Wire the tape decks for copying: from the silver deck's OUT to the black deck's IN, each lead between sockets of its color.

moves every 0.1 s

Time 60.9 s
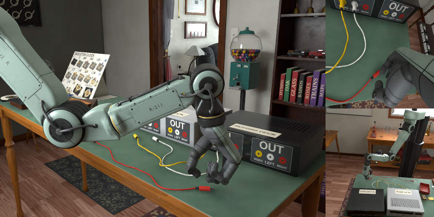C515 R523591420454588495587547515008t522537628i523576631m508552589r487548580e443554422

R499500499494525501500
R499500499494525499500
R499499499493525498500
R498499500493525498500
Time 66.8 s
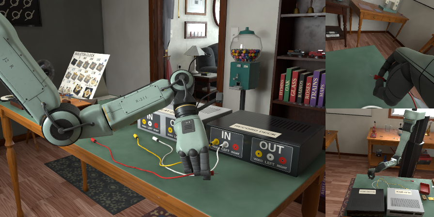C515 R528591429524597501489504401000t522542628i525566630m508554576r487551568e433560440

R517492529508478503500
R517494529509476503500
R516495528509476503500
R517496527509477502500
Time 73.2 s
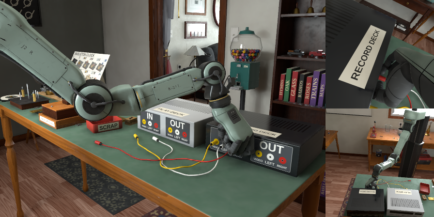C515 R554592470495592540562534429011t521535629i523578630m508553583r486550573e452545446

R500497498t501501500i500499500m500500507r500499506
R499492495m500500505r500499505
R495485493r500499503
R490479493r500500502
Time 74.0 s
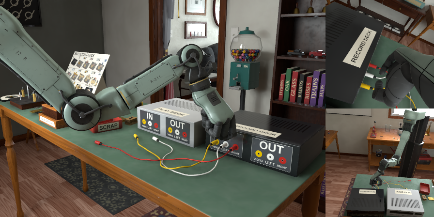C515 R538580473500594535561528426008t522537629i524577630m508552589r487549580e443552447

R452502536495503495500
R451502537494503495500
R450503537494503495500
R450503538494503495500
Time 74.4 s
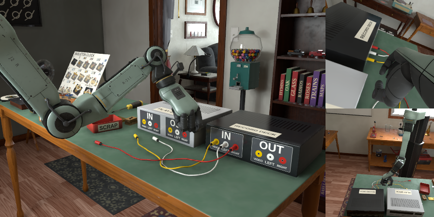C515 R517580489510596526559515421008t522537629i524577630m508552589r487549580e426560454

R450503538494503495500
R451502538494503496500
R455505534495503496500
R459508531496502497500
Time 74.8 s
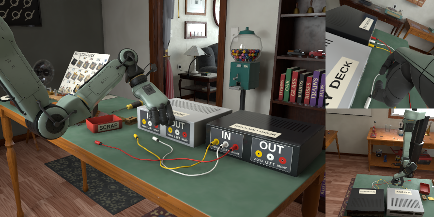C515 R497581504519597517556504417008t522537629i524577630m508552589r487549580e414564460

R468515524497501498500
R479522516498501498500
R489524509499501499500
R496521504
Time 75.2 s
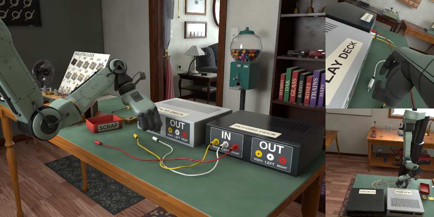C515 R489590511522597514555500416008t522537629i524577630m508552589r487549580e408565461

R499514501
hold
hold
R500501500
hold
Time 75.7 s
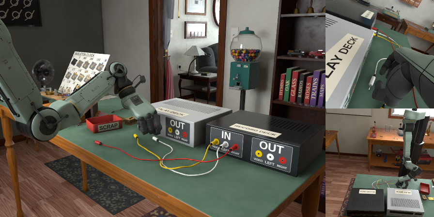C515 R489592511521597515555500417008t522537629i524577630m508552589r487549580e407565460

R503502502
R508504505
R512507507
R514509508
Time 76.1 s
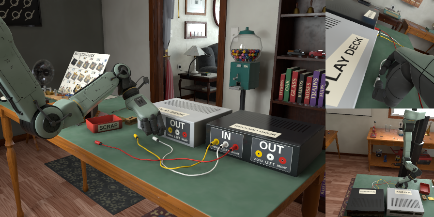C515 R493594513521597514555500417008t522537629i524577630m508552589r487549580e409564462

R511511507
R507513505
R504513502
R502510501
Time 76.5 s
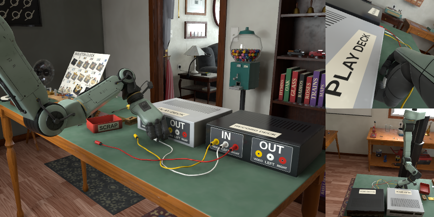C515 R496599515521597514555500417008t522537629i524577630m508552589r487549580e411563464

R499507499
R496504497
R492501495
R489501493
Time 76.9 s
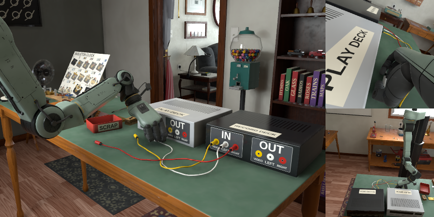C515 R493600513521597515555500417008t522537629i524577630m508552589r487549580e410564462

R488501492
R488501492
R490501493
R492501495
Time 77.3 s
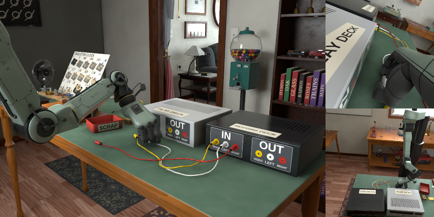C515 R488600510522597515555500417008t522537629i524577630m508552589r487549580e406566458

R495498497
R500491499
R502488497499497500500
R501488494499491500500
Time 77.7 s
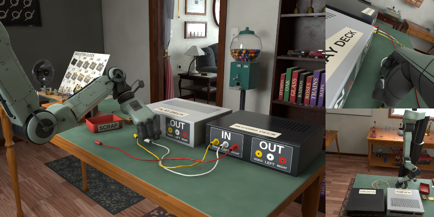C515 R488596509521597515558500419008t522537629i524577630m508552589r487549580e405567457

R500492494500484500500
R501496495500478500500
R502499496500475500500
R501500497500475500500
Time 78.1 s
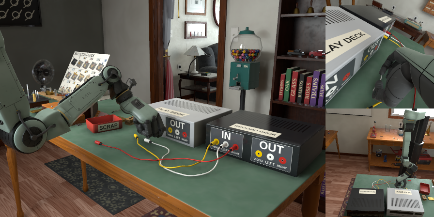C515 R488594507514597521582500443008t522537629i524577630m508552589r487549580e401570449

R501500497501475499500
R501500497501475499500
R501500497500475500500
R501500497500475500500
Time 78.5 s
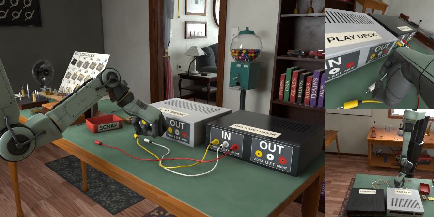C515 R488593506505597524598500479008t522537629i524577630m508552589r487549580e396572441

R501501498501475500500
R500501498501475500500
R501500497500475500500
R501500497500475500500
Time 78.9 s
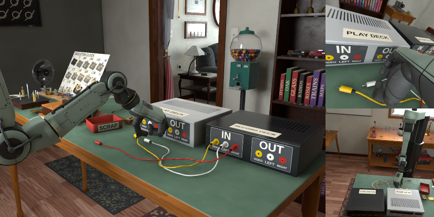C515 R488593505495597525598500518008t522537629i524577630m508552589r487549580e395572437

R501501498501475500500
R501501498501475500500
R501500497500481499500
hold
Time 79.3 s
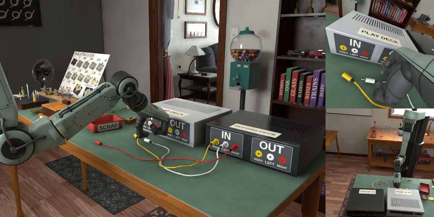C515 R488592504489597523588499548008t522537629i524577630m508552589r487549580e399572436

hold
R499502501500500501500
R498505504500496501500
R497508507500492500500
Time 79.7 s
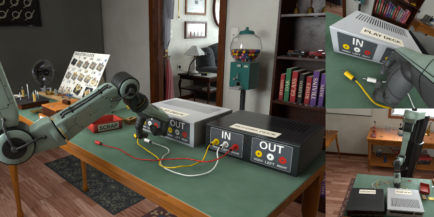C515 R487594505487597522586500551008t522537629i524577630m508552589r487549580e400572436

R496511508500489500500
R495512508500488501500
R497512506500491501500
R498512503
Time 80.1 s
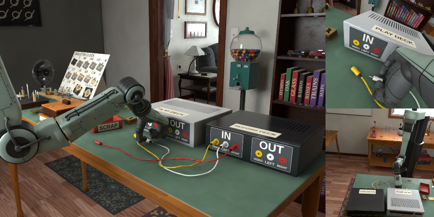C515 R486598508483597520578501563008t522537629i524577630m508552589r487549580e402571437

R499510502500499500500
R499507501
hold
hold
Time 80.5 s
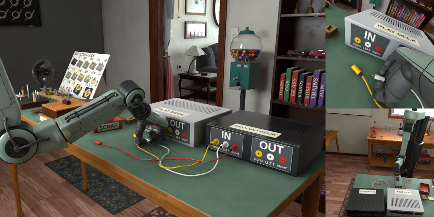C515 R485600508483597519577501564008t522537628i524577630m508552589r487549580e401571437

hold
Rt500502500i500497500
Rt500504500i500495500
hold
Ri500495500
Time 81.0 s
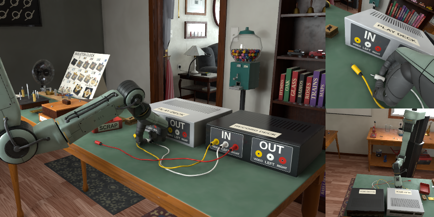C515 R485601508483597519577501564003t522540628i524572630m508552589r487549580e401571437

Ri500495500
Rt500501500
Rt500503500i500499500
Rt501503499i501496498m500500499r500500499
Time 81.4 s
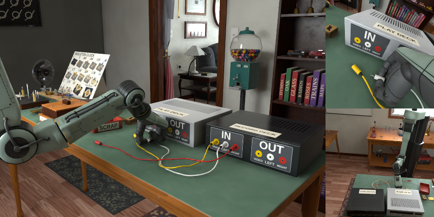C515 R485600508483597519577501564000t522541628i524569631m508552589r487549580e401571437

Rt501507497i502492496m500500496r500500496
Rt501510495i502488494
Rm500500496r500500496
Rt501510496m500500496r500500497
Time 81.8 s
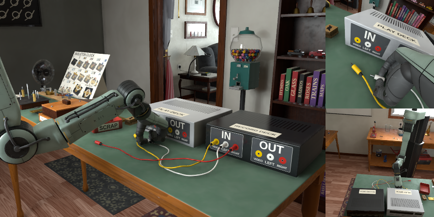C515 R485601508483597519577501564000t522542628i525567630m508552586r487549576e401571437

Rt501509496i501492496m500500496r500500497
Rt501505498i501495498m500500496r500501497
Rt501504498m500500496r500501497
Rm500500496r500501497
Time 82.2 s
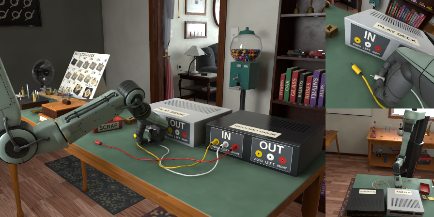C515 R485601508483597519577501564000t522542628i525567630m508552580r486550572e401571437

R500499500m500500497r500501497
R500494500m500501498r500501497
R501488498500502500500
R503483496500505499500
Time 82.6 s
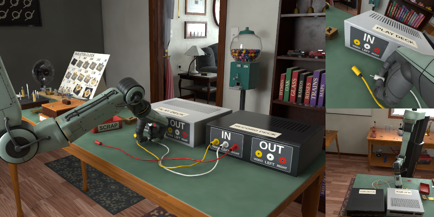C515 R485598508483597520578501563000t522542628i525567630m508553577r486551568e401571437

R505483493500511499500
R506487491500518498500
R506491490500523497500t501506498m500501499r500501499
R506493490500525496500t501507497i501494497
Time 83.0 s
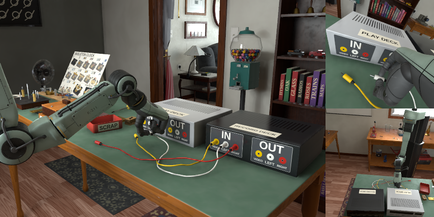C515 R488591504491597523591498541000t522542628i525567630m508554576r486551568e398572436

R506494491500525497500t501508497i501493497
R506496491500525497500t501509496i502491496
R506497491499525497500t501510496i502490495
R506498492499525497500t501511495i502490494
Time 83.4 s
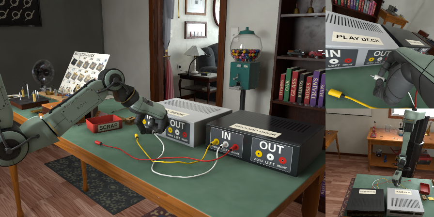C515 R491588500505597524600494503000t522542628i525566631m508554576r486552567e394572436

R507498492500525496500
R507499493499524496500
R508500494499524497500
R510501496500525497500
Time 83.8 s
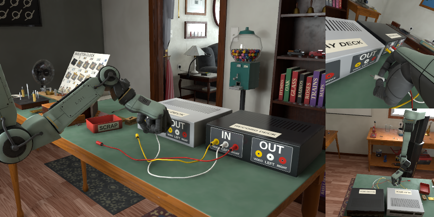C515 R495587496519596519593488466000t522542628i525566630m508554576r486552567e396572439

R511503499500525497500
R512505502499525498500
R512507505499524498500
R512509508500522497500
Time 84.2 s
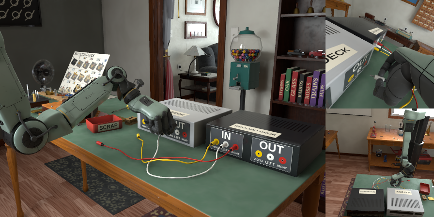C515 R501589496529595510573485433000t522542628i525566630m508554576r486552567e403569449

R510509510500515498500
R509508509500507500500
R506506506
Rt502509496i501492496
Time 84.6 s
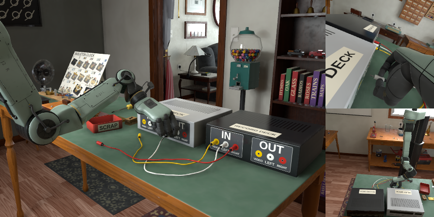C515 R505592500531595505562484423000t522542628i525566630m508554576r486552567e409566456

Rt502506497i501495497
R500501500t501505498i500496498
Ri501496498
R501501501499500500500
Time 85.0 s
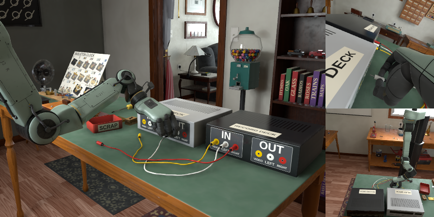C515 R505592500531595506563484424000t522542629i525567631m508554576r486552567e409566456

R502501502499501500500
R503501503499502501500
R503501503499502501500
R503500503
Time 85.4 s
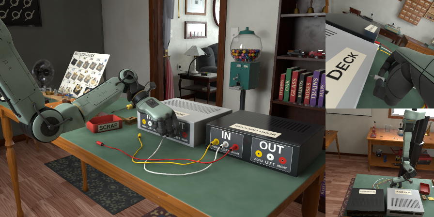C515 R506592501531595503561483423000t522542629i525567631m508554576r486552567e411565458

R503501502500501500500
R503501502
R502501502
R502501502
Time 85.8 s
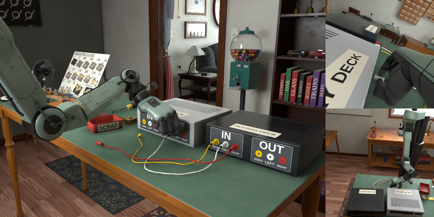C515 R507592502531595503560483422000t522542629i525567631m508554576r486552567e412564459

hold
R501501501
hold
hold
R501500502t502506497i501494497m500500501r500500501
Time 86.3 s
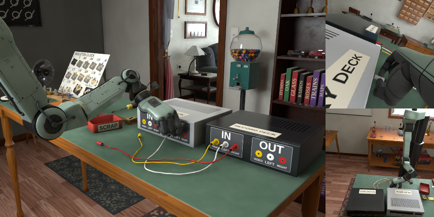C515 R508592502531595503560483422000t522542628i525567631m508554576r486552567e412564460

R503500503t502511495i502490494m500499502r500499502
R504501504t503517491i503484490
R505501506t504521489i504481488m500499500
R506501507t505523487i504479486m500500499r500501499
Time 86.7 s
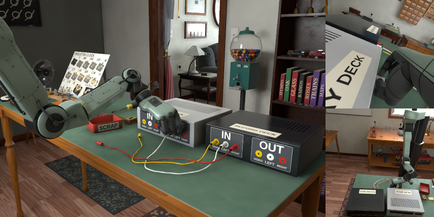C515 R509592504531595503560483422000t521543628i525567630m508553577r486551569e413563461

R506501507t505525485i505477484
R507500508t506526484i506476483m500501499
R508500509
R508500509t507525484i506475482
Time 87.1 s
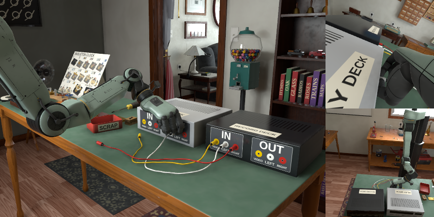C515 R509592505530595503560483422000t519544628i525567631m508554576r486552568e414562462

R506500506
R502500502
R500500500
R499500500
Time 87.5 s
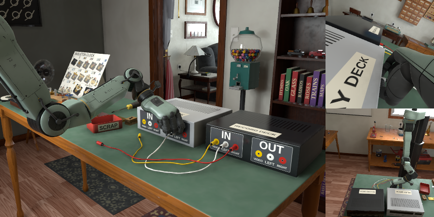C515 R510592505531595503560483422000t519544628i525567631m508554576r486552568e414563462

R500500500
hold
hold
Rt503513493i503486492
Rt500500499i500499500
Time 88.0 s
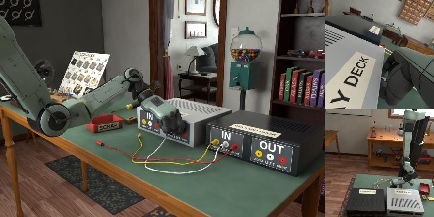C515 R510592505531595503560483422000t520544628i525567631m508554576r486552568e414563462

Rt500499500i500501500
hold
Rt501500500
Rt501499500i500501500
Rt501495499i500505499m500500501r500500501
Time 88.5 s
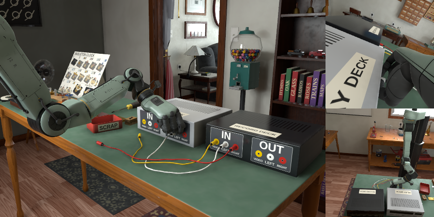C515 R510591505531595503560483422001t520542628i524569631m508554576r486552568e414562462

Rt502492500i499509499m500499506r500498505
Rm500498509r500497508
Rt501498501i499503500m500498509r500497508
R498499499m500500507r500499506
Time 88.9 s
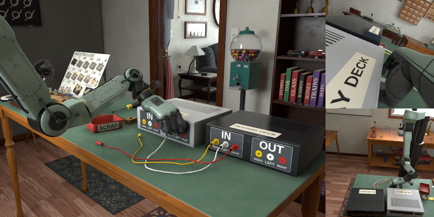C515 R510591505531595503560483422010t521535629i523577630m508552586r487548576e414562462

R496494498t501502500r500500504
R493488497500499500500m500500503
R490483495500497501500
R484482494500491501500r500500501
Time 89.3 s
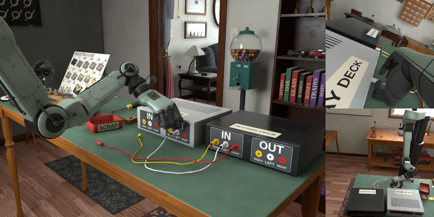C515 R507586504530595504562484423009t522536628i523577630m508552589r487549579e413563461

R476483493500485502500
R470487494500480502500
R467493495500476503500
R467498496500475503500
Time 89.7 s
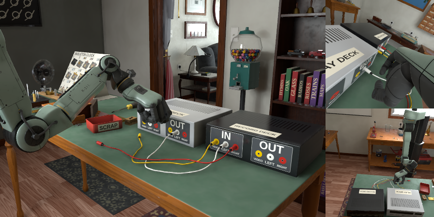C515 R492580502523596513585486449008t522537628i523577630m508552589r487549580e402569450

R469501497500475503500
R470503497501475503500
R470503498501476503500
R470502498500475503500
